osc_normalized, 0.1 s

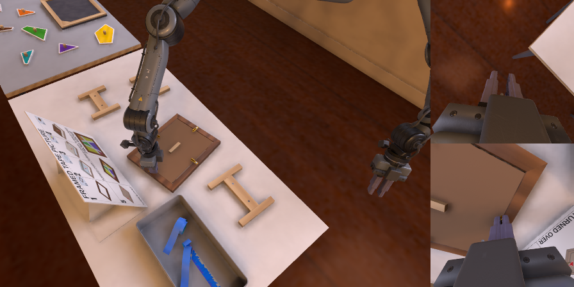R 475 -447 33, 0 0 -100, 99 12 0, 3. L 477 329 149, 37 -5 -93, -15 -99 -1, 20. Base. Camera 990 -163 960, -59 -6 -80, -17 98 4

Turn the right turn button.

[-0.018, -0.003, 0.000, 0.012, 0.005, 0.210, 1.00, 0.000, 0.000, 0.000, 0.000, 0.000, 0.000, 0.58, 0.000, 0.000, 0.000]
